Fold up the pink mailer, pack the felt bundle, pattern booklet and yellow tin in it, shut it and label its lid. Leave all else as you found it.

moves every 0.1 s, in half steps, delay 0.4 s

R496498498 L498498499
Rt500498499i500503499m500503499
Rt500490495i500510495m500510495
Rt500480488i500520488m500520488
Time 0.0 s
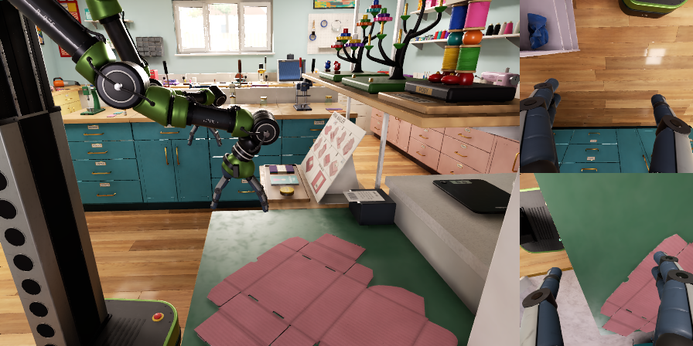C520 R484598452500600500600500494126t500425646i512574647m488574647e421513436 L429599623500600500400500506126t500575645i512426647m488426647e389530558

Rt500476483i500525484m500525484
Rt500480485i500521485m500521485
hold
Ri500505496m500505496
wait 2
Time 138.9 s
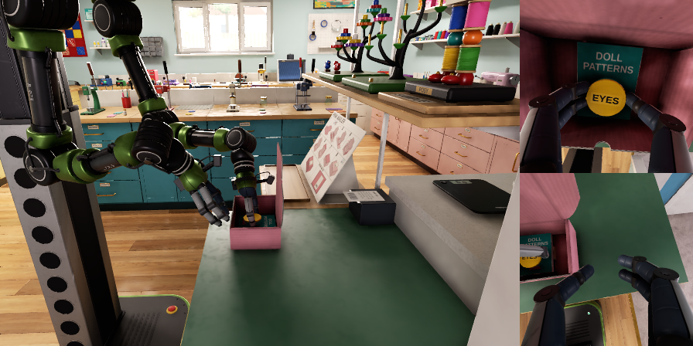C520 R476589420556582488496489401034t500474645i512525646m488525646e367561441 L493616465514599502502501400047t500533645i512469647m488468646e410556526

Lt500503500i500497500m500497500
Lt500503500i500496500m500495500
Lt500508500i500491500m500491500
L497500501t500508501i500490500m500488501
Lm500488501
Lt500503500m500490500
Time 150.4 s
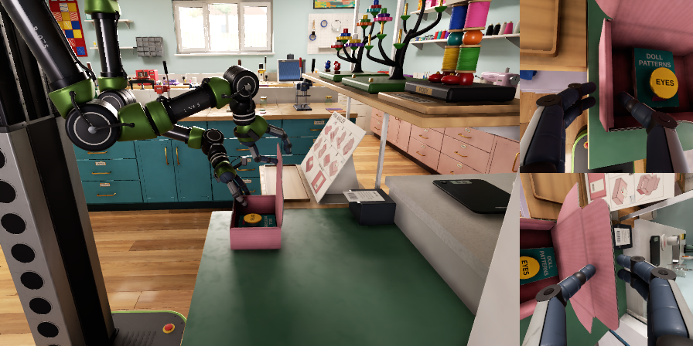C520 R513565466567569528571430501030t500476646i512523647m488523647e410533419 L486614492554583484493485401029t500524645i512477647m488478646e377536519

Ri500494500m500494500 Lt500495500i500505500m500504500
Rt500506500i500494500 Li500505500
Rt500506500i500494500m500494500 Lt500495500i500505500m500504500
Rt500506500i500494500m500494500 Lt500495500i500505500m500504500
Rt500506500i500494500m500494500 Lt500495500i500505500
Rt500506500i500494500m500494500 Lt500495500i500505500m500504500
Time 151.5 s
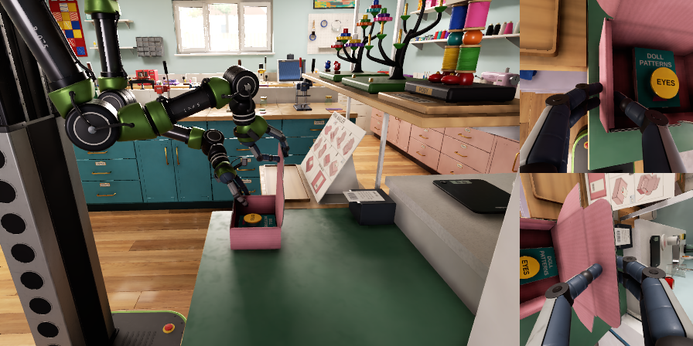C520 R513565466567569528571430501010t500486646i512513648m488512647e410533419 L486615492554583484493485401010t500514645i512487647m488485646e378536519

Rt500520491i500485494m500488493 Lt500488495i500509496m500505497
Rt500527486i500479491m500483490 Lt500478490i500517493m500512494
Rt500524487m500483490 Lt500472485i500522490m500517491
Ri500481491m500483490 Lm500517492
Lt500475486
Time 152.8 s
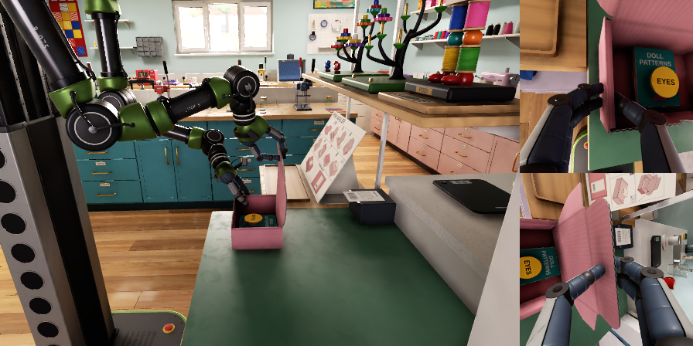C520 R513565466567569528572430501000t500490644i512509646m488505646e410533419 L486614492554583484493485401004t500511645i512490646m488490645e377536519

R498508499500500442500
R493510496500500442500
R486510497500500442500
R479510498500500442500
R474510498501500440500
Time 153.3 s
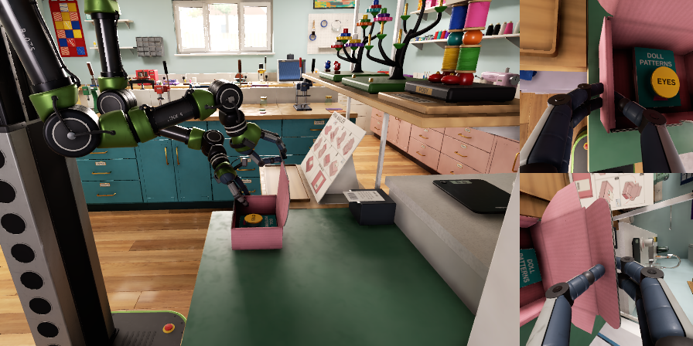C520 R513567466582550528551414501001t500489644i512510646m488505646e399535415 L486615492554582484493485401004t500511645i512490646m488490645e378536519

R474510498501500440500
R479512498500500442500
R484518501501500449500
R493526501500498455500
R499534502500498464500
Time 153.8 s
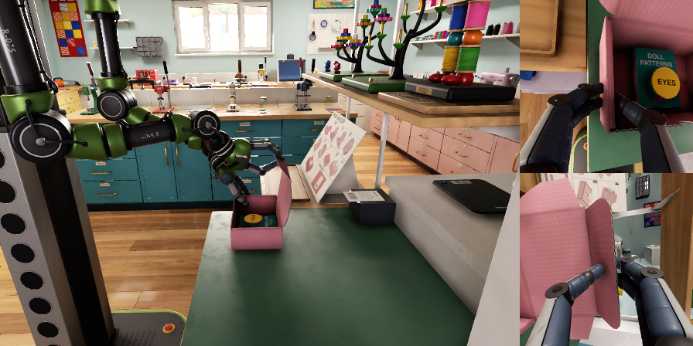C520 R511569466595517528517402500001t500489644i512510646m488505646e386536409 L486615492554582484493485401004t500511645i512490646m488490645e378536519

R505538503499498470500t500521489m500482490
R507542504501498480500
R512542504t500518491i500481491
R519542503501500494500 Lt500476487
R521538502499500497500
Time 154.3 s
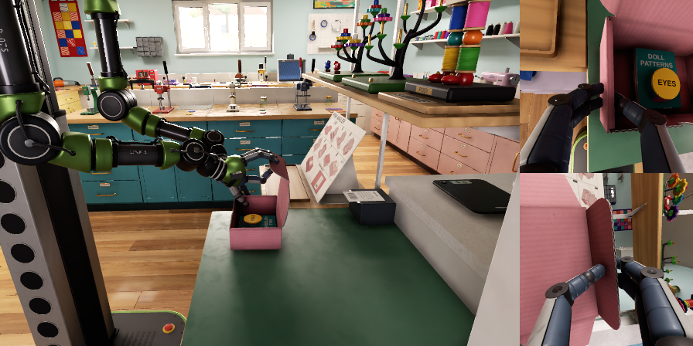C520 R508572465595486527485401500000t500490643i512510646m488505646e383536407 L486615491554582484493485401004t500511645i512490646m488490645e378536519

R520528501i500485493m500481490
R511518501
hold
Rt500520490i500488494
hold
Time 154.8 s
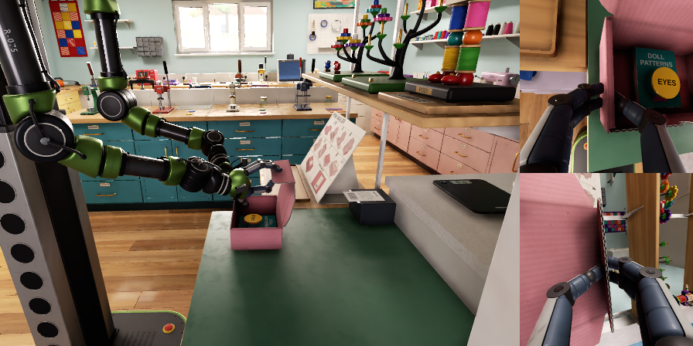C520 R511579466593476528475403499000t500491643i512506644m488505645e389536411 L486615491554582484493485401004t500511645i512490646m488490645e378536519

hold
R492496498500502509500t500510495i500494497m500490495 L495506502t500487495i500511496m500509497
R485486499498502517500t500500499i500499500m500499500 L495502502t500499500i500501500m500501500
R476478499498502526500t500498500i500501500m500501500 L495500502t500501500i500499500m500499500
R471472499499500533500t500497500i500502500m500502500 L496498500t500502500i500497500m500497500
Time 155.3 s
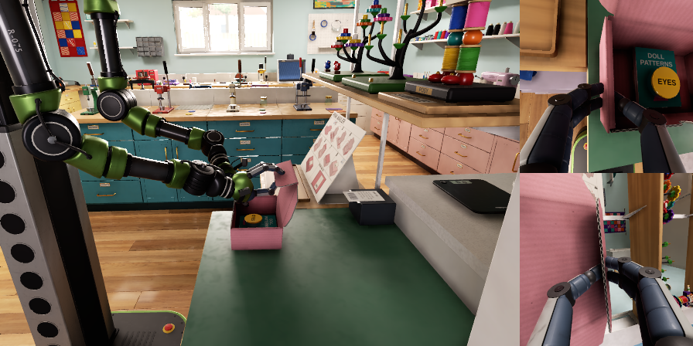C520 R513580466593476528475403499000t500491644i512505644m488505645e391536412 L486615491554582484493485401004t500511645i512490646m488490645e378536519

R467468499501500538500t500497500i500503500m500503500 L496496500t500503499i500496500m500496500
R464464500501498543500t500492500i500509500m500511500 Lt500508499i500491500m500491500
R463462502501498543500t500489501i500515501m500517500 Lt500511499i500490500m500491500
R465462502501498543500i500515501m500515500 L500498500t500509500m500492500
R469460504500498540500t500494501i500509501m500508501 L498486499t500504501m500495501
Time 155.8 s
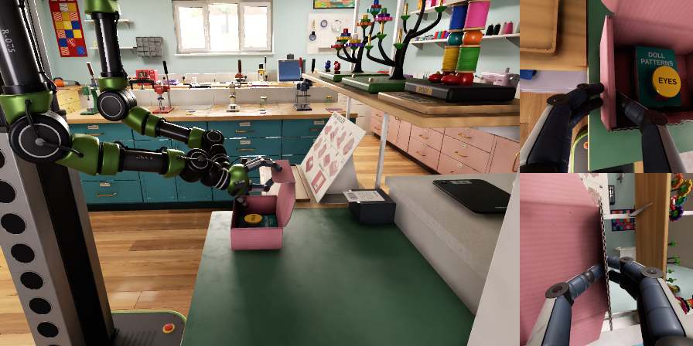C520 R510577465596488527488401500003t500488644i512509645m488508646e386536409 L485615492554583484493485401009t500514646i512488646m488488646e378536519

R470460502499498538500i500503501 L497464501
R468458484500498536500 L494442499
R463456454499500533500t500499500 L493428501
R463462427506504532500i500499500 L492430512504510493500
R469472415517510533500 L496438534507528481500
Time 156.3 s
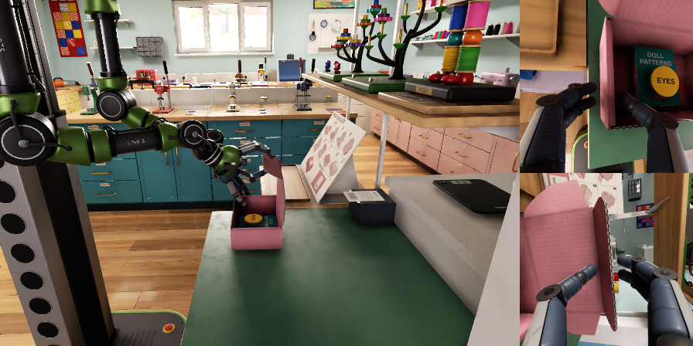C520 R504571466595516528516401500029t500477645i512524646m488524646e380536406 L485614492554583484493485401029t500524645i512478646m488478646e377536519

R480486416530518538500 L501448555513546471500
R489494420542526541500 L508454567516558463500
R494502423550532543500 L513456567517562462500
R495506426552534542500 L517456565517562462500
R497510427554534543500 L519454559517562462500
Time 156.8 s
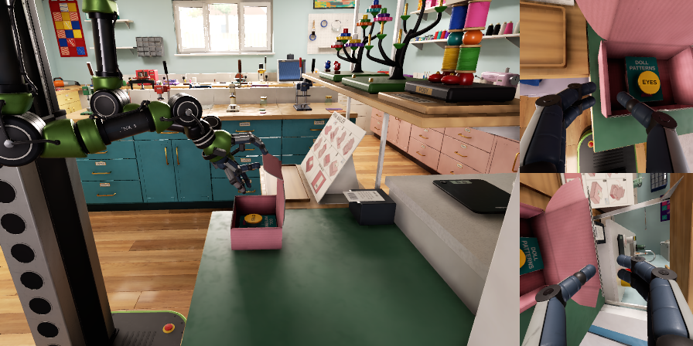C520 R497564455589536527539408496030t500476645i512523647m488523647e376536404 L484601494557580481485488402029t500524646i512477646m488477647e373536519

R496512428554534543500 L520454553516562463500
R496514433553536545500 L533450546514558478500
R495518435553536545500 L553448541509552500500
R497520440553536545500 L581444535509540518500
R499522444554534543500 L604444528509526522500
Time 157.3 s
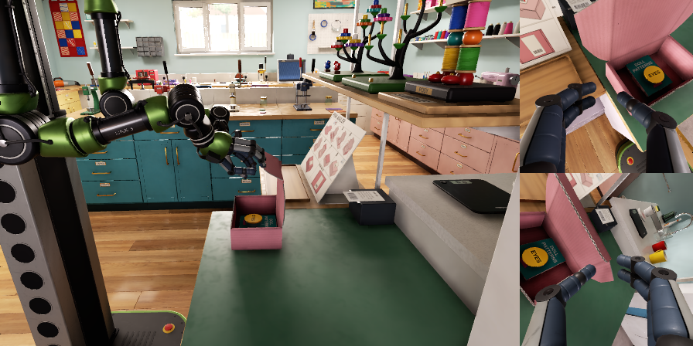C520 R496566440581553524558430458030t500476645i512523647m488523647e376536407 L488592507565567464446508416029t500524646i512477646m488477647e379536518

R499522448550530543500 L598452519509516518500
R500522451544520541500 L567466509
R512526454532498534500
R532530458517468524500
R554532460503450513500
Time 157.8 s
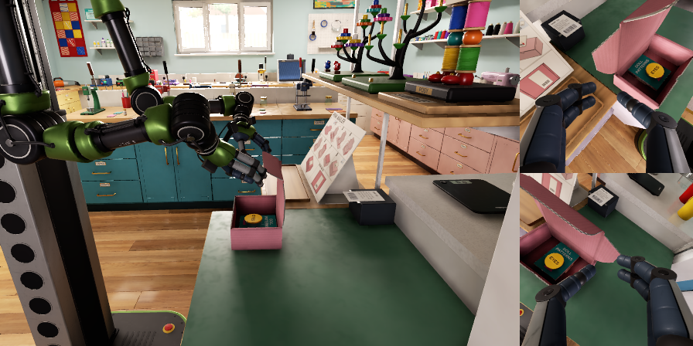C520 R496570428569567528559471425030t500476645i512523647m488523647e382536409 L501583514551571451423511437029t500524646i512477646m488477647e401534525

R574534466493446501500
R570530473491458495500
R553522484492472494500
R529512492496484495500
hold
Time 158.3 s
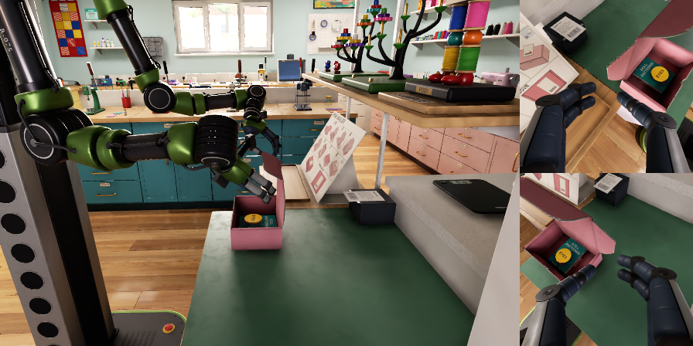C520 R501576420551573545570495429030t500476645i512523647m488523647e398535405 L507579514548573451422510439029t500524646i512477646m488477647e411532528

hold
hold
hold
hold
hold
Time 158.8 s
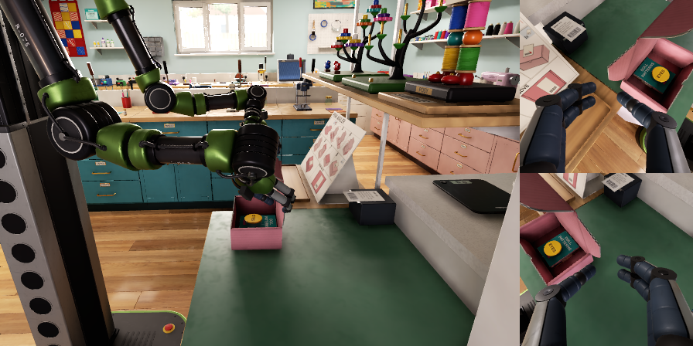C520 R509580417545573551581490442030t500476645i512523647m488523647e414531401 L507580514548573451422510439029t500524646i512477646m488477647e411532527

hold
R515522514502494510500 L523518489503514504500
R530542529502490519500 L547534479503526508500
R537546541503486524500 L562542466504538509500
R529534544503488521500 L557538462504542509500
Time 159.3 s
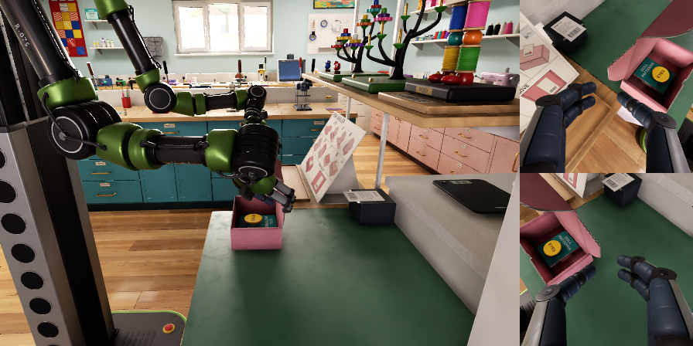C520 R510580417545573551581490442030t500476645i512523647m488523647e415531401 L507580514548573451422510439029t500524646i512477646m488477647e411532528

R516518544 L534524459506534505500
R502504541 L511510456503522504500
R493498537 L490500453
R491496531500500500500 L483494453499504502500
R494496521 L484496465
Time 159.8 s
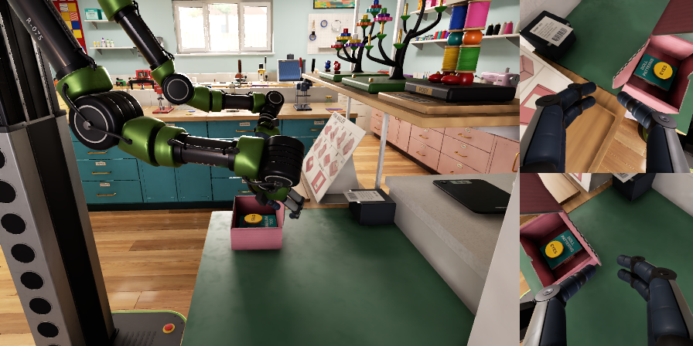C520 R515587423533577555585501448030t500476645i512523647m488523647e427526400 L516586509534576445411507455029t500524646i512477646m488477647e427525530

R498498513
hold
R501500503
hold
hold
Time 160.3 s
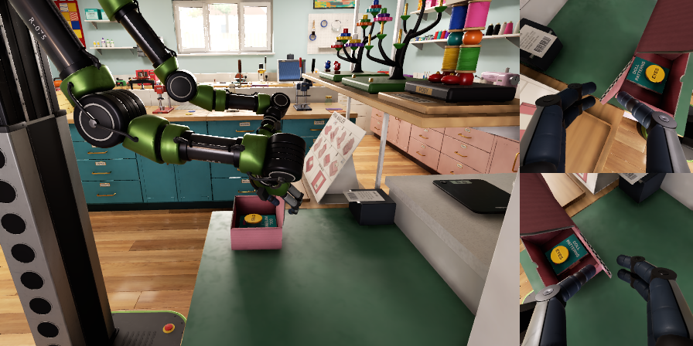C520 R514587430531578555586502448030t500476645i512523647m488523647e428526402 L515587501529577443408506461029t500524646i512477646m488477647e432522527

hold
hold
R497498501
L498498499
hold
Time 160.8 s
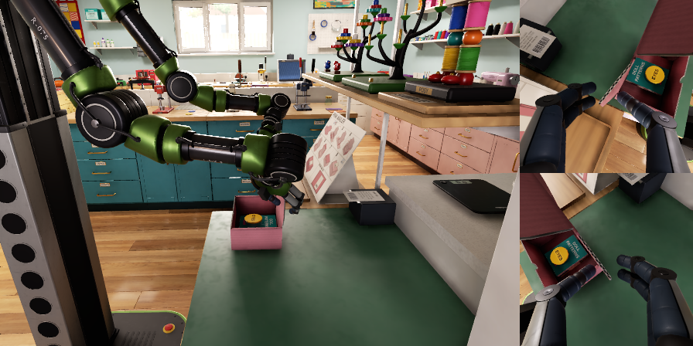C520 R515587430531578555586502448030t500476645i512523647m488523647e428526402 L515587501529577443408506461029t500524646i512477646m488477647e432523527

hold
hold
R493498501500500496500t500504500i500495500m500495500 L493498501500502496500t500495500i500504501m500505500
R488498501500500491500 L491498500501502494500
R487500500501500489500t500504500i500495500m500494500 L487498500500504491500t500495500i500504500m500505500
R487500500500500487500t500504500i500495500m500494500 L487496500500504491500t500495500i500506500m500505500
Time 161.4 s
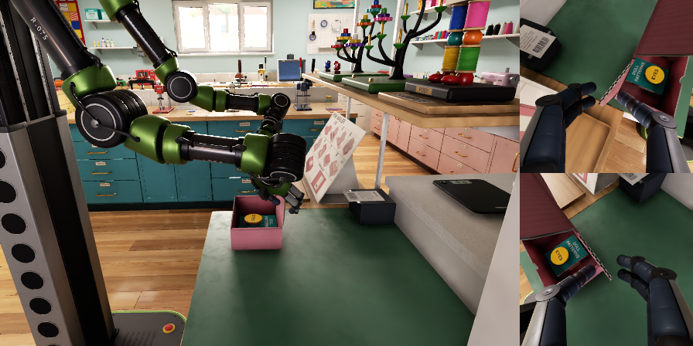C520 R514587430531578555586502448030t500476645i512523647m488523647e428526402 L515587501529577443408506461029t500524646i512477646m488477647e432523526

R487500500500500487500t500504500i500495500m500494500 L487496500500504491500t500495500i500506500m500505500
R487500500500500487500t500504501i500495500m500494500 L487498500500504491500t500495500m500505500
R487498500500500487500t500504501i500495500m500494500 L487498500500504491500t500495500i500506500m500501500
R487498500501500489500t500505500i500495500m500494500 L488498501499504493500t500495500i500506500
R489498499500500491500t500506500i500495500m500499500 L491498500498502495500t500495500i500506500
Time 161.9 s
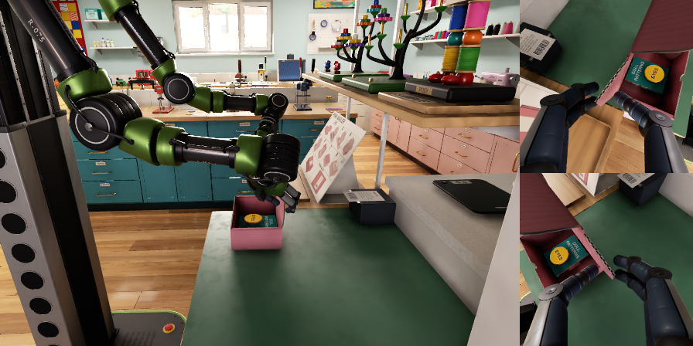C520 R513587430535576555586498448020t500481645i512518647m488517647e424528403 L514587501531576442408509463019t500519646i512482647m488482647e429524526

Rt500506500i500494500 Lt500495500i500506500
Rt500501500i500494500 Lt500494500i500506500
Rt500502499i500499500m500496499 Lt500496498i500503498m500505498
Rt500509496i500495497m500489496 Lt500489494i500508495m500512496
Rt500517492i500490494m500484493 Lt500483489i500514492m500518493
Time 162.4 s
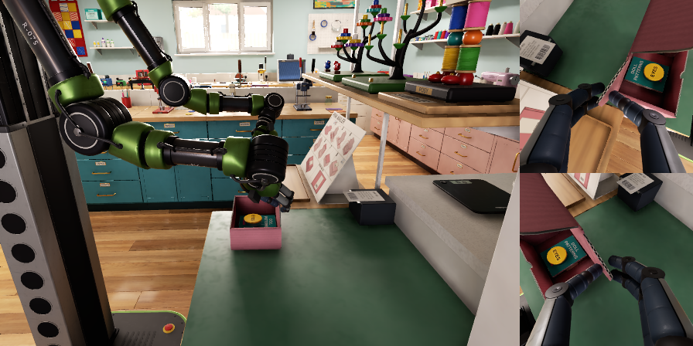C520 R511587430541573555585491448007t500487646i512511647m488512648e419530403 L512586501533574441407514465007t500511646i512490647m488484647e426526526

Rt500521488i500486492m500481491 Lt500481489i500515493m500517493
Ri500488494 Li500515493
R498498499t500519490i500488494
R496500498501502498500t500518491m500482492 L495498502499498497500
R487502500504514493500 L484502501496484494500
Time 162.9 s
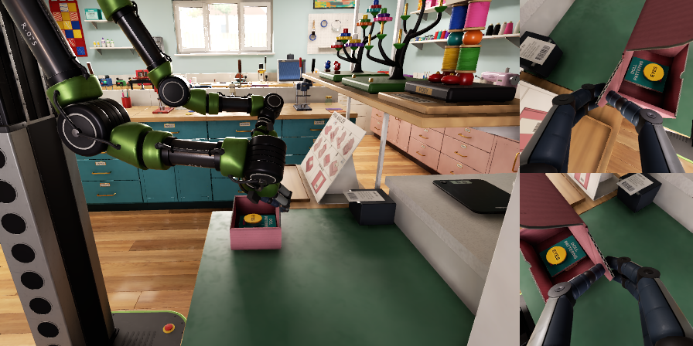C520 R511587430542572555585490448000t500491645i512505645m488511647e418530403 L512587500534574441407515465000t500507644i512494646m488487646e425526526

R472506502506530488500 L470504501491466491500
R462508503511542483500 L460506500488452487500
R455510504513546480500 L452506498485446486500
R455512504514548478500 L453508496485444486500
R459514506512548477500 L458510494485442486500
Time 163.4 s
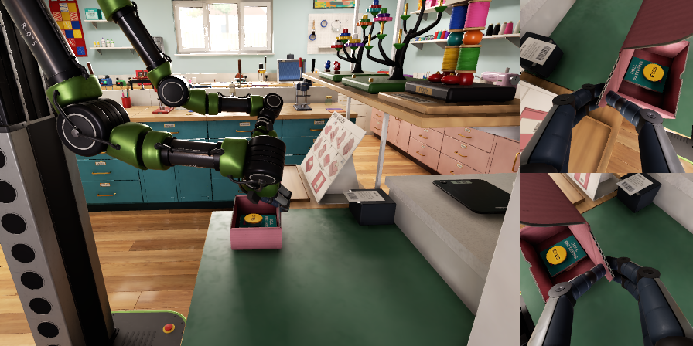C520 R511587431543572555585490448000t500492644i512505645m488510646e417531404 L512587500535573441408515464000t500507644i512494646m488488646e424527526

R462514508512548481500 L461512493485442486500
R463514510513548484500 L462512492485442486500
R463514515513544488500 L463512490485444486500
R464514522513542491500 L463512485484446487500
R469514527516542495500 L464512482483448489500
